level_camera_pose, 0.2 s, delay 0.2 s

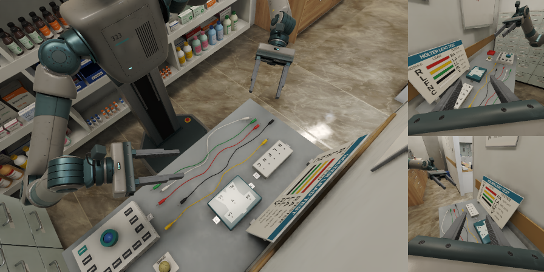R -138 546 231, 85 47 25, 22 11 -97, 57. L 149 611 523, -32 40 -86, -95 -11 30, 84. Base. Camera 874, -10 86 50, 99 11 0
R465636308585547525522511403057 L537653381468540414405489530084 B500500500

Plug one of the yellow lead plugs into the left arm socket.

R448657288584553514512507401041 L516664358459544420410493543072
